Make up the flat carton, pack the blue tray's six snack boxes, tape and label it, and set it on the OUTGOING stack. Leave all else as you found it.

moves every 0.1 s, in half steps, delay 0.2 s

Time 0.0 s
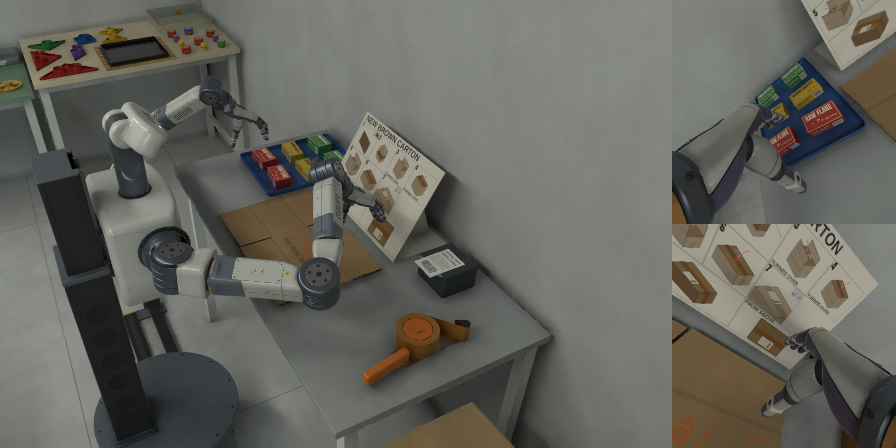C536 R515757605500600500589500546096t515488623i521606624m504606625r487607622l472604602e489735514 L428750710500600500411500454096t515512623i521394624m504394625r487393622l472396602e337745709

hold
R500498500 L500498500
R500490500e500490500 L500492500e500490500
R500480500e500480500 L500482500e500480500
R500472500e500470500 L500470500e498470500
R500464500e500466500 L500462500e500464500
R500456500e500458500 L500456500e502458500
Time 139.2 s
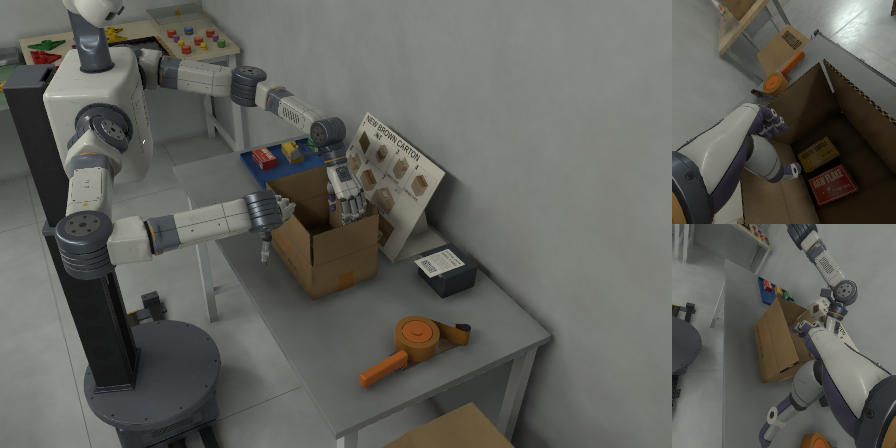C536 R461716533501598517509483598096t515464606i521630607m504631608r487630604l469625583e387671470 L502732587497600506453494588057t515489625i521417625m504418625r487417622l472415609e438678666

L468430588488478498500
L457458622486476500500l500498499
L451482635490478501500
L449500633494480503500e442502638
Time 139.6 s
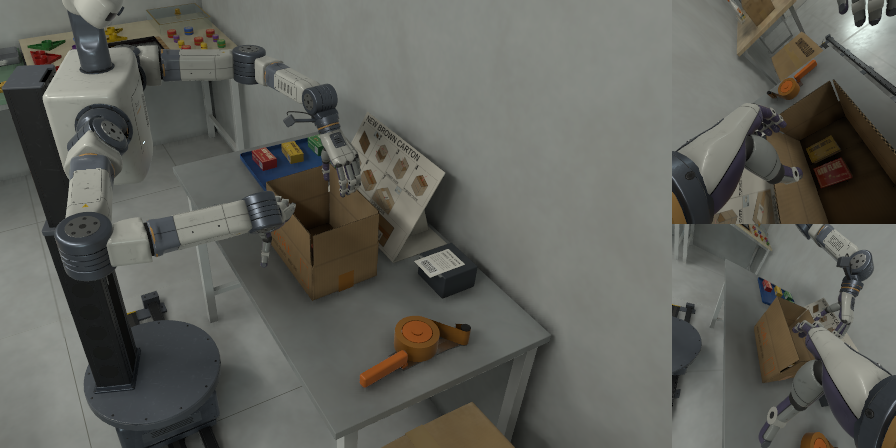C536 R461717533501598518509482598096t515464606i521630607m504631608r487630604l469625583e387671470 L497717601499600499443500582072t515497625i521410626m504410625r487409622l473409609e436671688

L448508629496480503500e432502627
L448514629499480504500e426498616
L449520631501478504500
L449524631505476505500
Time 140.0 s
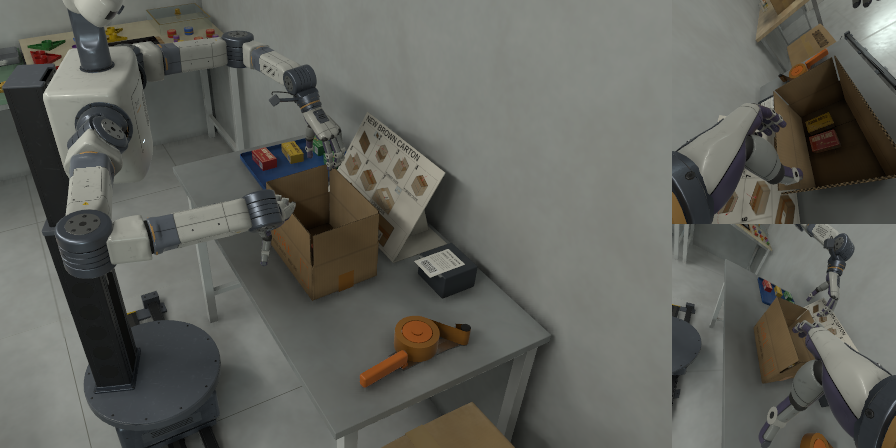C536 R461716533501598517509482598096t515464606i521630607m504631608r487630604l469625583e387671470 L486717628498600495431502573072t515497625i521410625m504410625r487409622l473411609e423671715

L448526629507474505500
L446532625511470506500
L445538621513466506500e416496561
L446546615517462506500
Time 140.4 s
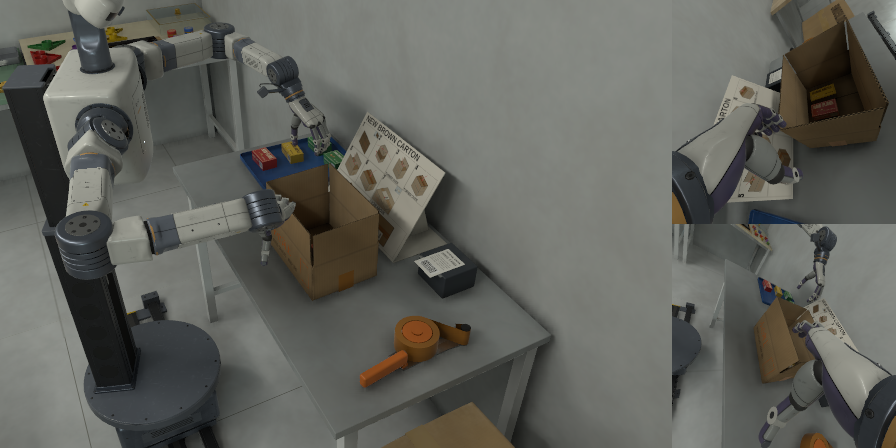C536 R461716533501598517509483598096t515464606i521630607m504631608r487630604l469625583e387671470 L474723658495600500417496556072t515497625i521410625m504410625r487409622l473411609e405672733

L446554615521456505500
L446562611523450505500
L447566609523446503500
L447568607516444502500
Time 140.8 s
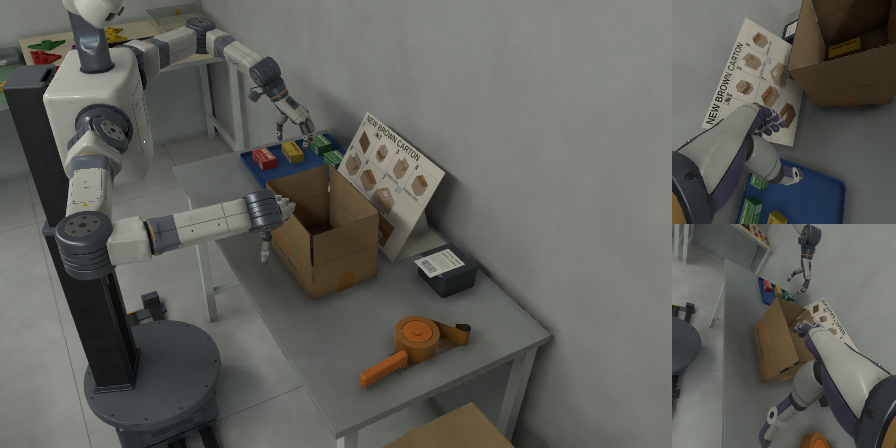C536 R461716533501598517509483598096t515464606i521630607m504631608r487630604l469625583e387671470 L464733679491599510405489530072t515497625i521410625m504410625r487409622l473411609e389673742

L447566607510444499500e433508522
L446564611504446497500e426500521
L446558613497450496500
L445556619491452495500
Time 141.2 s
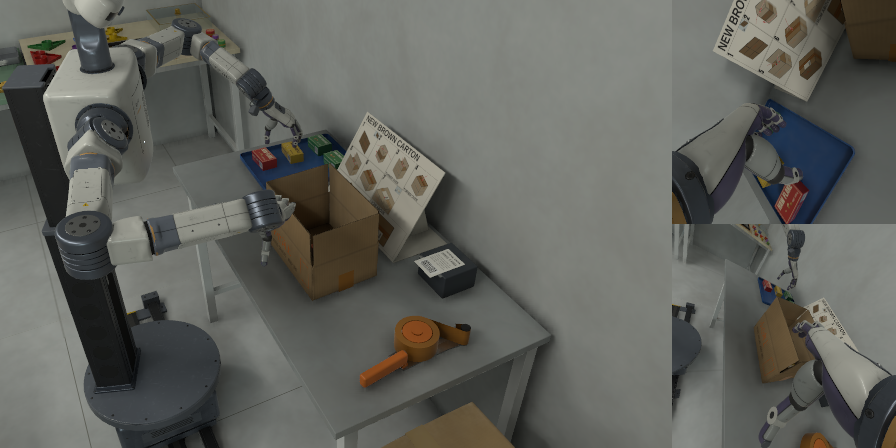C536 R461716533501598517509483598096t515464606i521630607m504631608r487630604l469625583e387671470 L453747702487598513401488490072t515497625i521410625m504410625r487409622l473411609e375674747

L445552621485454496500
L447548623483456496500
L450544615481460497500
L467528578488472498500
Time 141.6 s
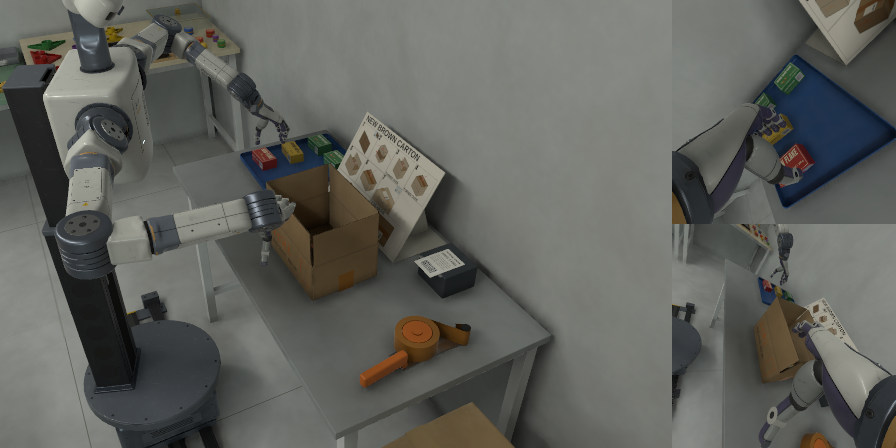C536 R461716533501598517509483598096t515464606i521630607m504631608r487630604l469625583e387671470 L441759729488599498411488456072t515497625i521410625m504410625r487409622l473411609e358672750

L486510530
hold
hold
hold
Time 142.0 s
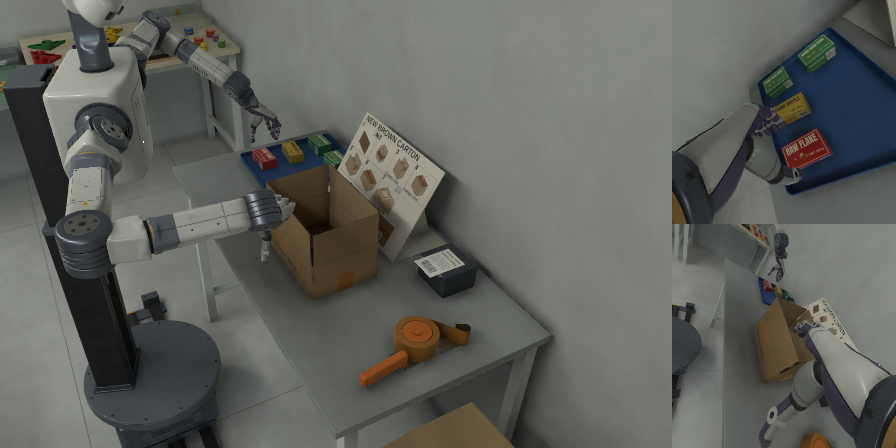C536 R461716533501598517509483598096t515464606i521630607m504631608r487630604l469625583e387671470 L438761736489599493415486449072t515497625i521410625m504410625r487409622l473411609e352671750

hold
L499528494500504500500
L496556488500508500500
L496570486500508502500
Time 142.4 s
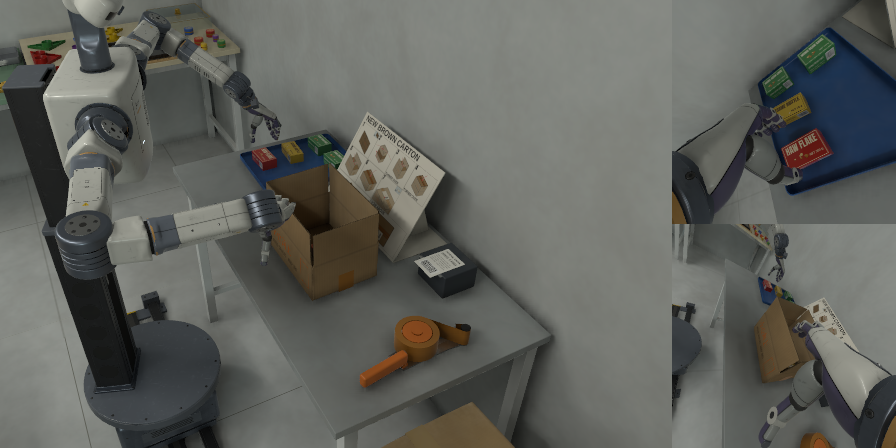C536 R461716533501598517509483598096t515464606i521630607m504631608r487630604l469625583e387671470 L438765735488599493414486451072t515497625i521409625m504410625r487409622l473411609e353671750

L499560490
L499552496500502500500
L498544498t500496500i500504500m500505500r500504500l500503500
L498530500l500503500
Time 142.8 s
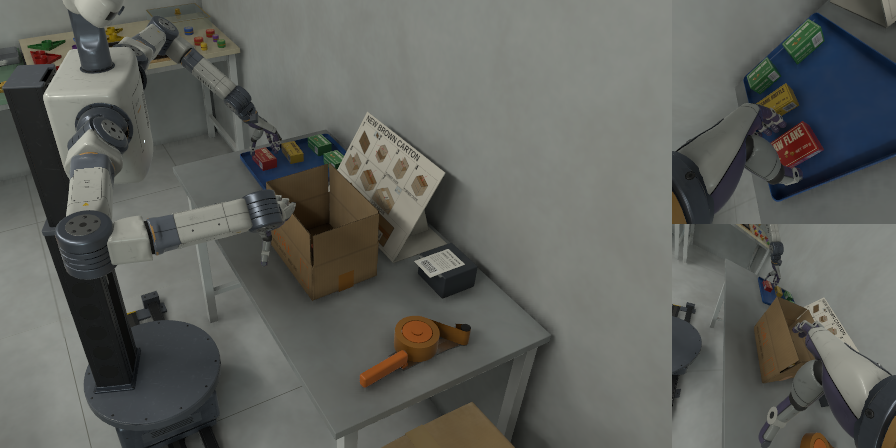C536 R461716533501598517509483598096t515464606i521630607m504631608r487630604l469625583e387671470 L437776733487599493413486453072t515497625i521409625m504410625r487409622l473411609e358676749

L500518500t500496500i500504500m500505500r500504500l499502500
Lt500496500i500505500m500505500r500504500l499498499
L500502500t500496500m500505500r500504500l499497498
Lt500496500i500505500m500505500r500505500l499496498
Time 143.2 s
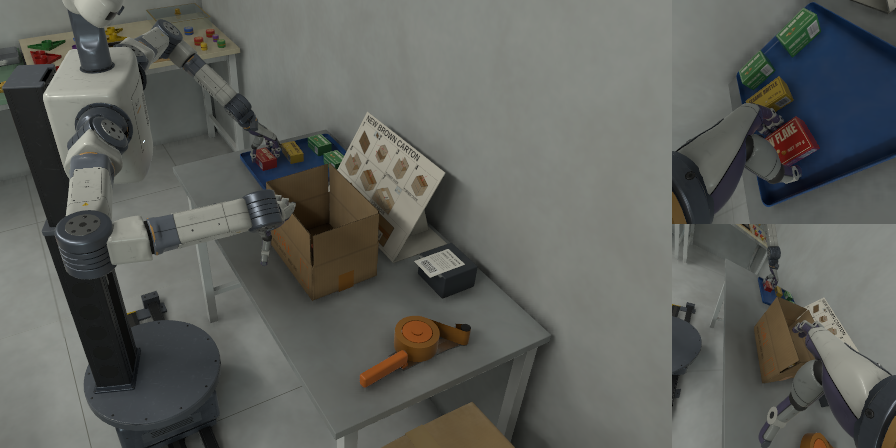C536 R461716533501598517509483598096t515464606i521630607m504631608r487630604l469625583e387671470 L437780733488599493413486453062t515493625i521415625m504416625r487414622l473418611e360678749

Lt500496500i500505500m501500500r500505500l499492498
L500500500t500496500i500505500m500499500r500505500
Lt500496500i500501500r500505500
Lt500496500i500502500m500502500r500504500
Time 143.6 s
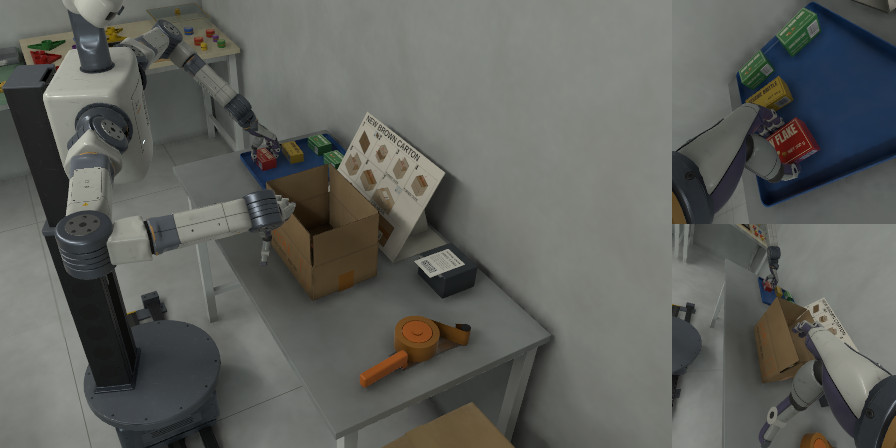C536 R461716533501598517509483598096t515464606i521630607m504631608r487630604l469625583e387671470 L437780733488599493413486453054t515488625i521420626m504418625r487421622l472411609e360678749

Lt500487498i500506499m500505499r500502499
Lt501479497i500511499m500507499r500503499
Lt501479496i500511498l500501500
L500492500t501478496i500513498m500507499
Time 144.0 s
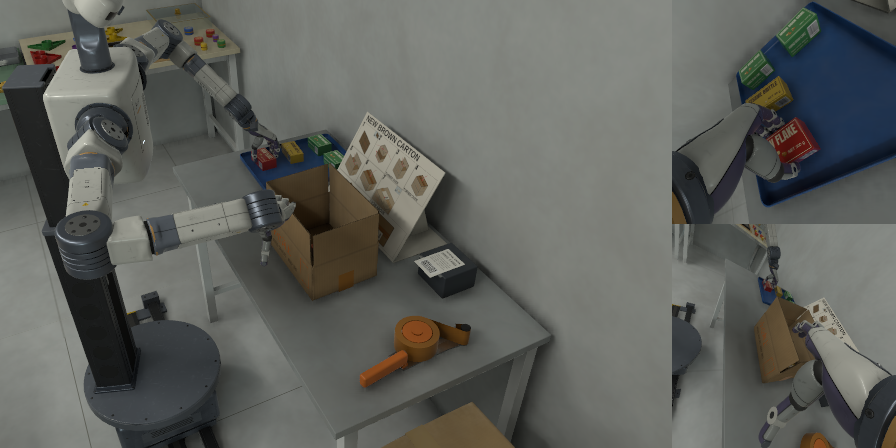C536 R461716533501598517509483598096t515464606i521630607m504631608r487630604l469625583e387671470 L437780733488599493413486453051t516486624i521420625m504420625r487422622l472410609e360678749

L500452500i500514498
L503408495l500502500
L515394467506504497500
L529410433510512497500
